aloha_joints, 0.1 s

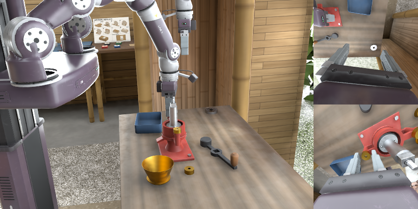R joints -42 56 11 83 1 29 -135, 398 119 127, 0 1 -100, -6 -100 -1, 36. L joints 18 22 19 91 0 48 -18, 454 320 318, 0 0 -100, 0 100 0, 94. Torso joints 829. Base. Camera 453 -956 552, -9 93 -35, 100 8 -5
[0.317, 0.377, 0.335, 1.586, -0.008, 0.844, -0.313, 1.00, -0.737, 0.978, 0.196, 1.455, 0.009, 0.508, -2.349, 0.38, 0.829, 0.000, 0.000, 0.000]

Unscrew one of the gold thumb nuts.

[0.317, 0.377, 0.335, 1.586, -0.008, 0.845, -0.312, 1.00, -0.739, 0.973, 0.206, 1.453, 0.004, 0.504, -1.802, 0.38, 0.829, 0.000, 0.000, 0.000]
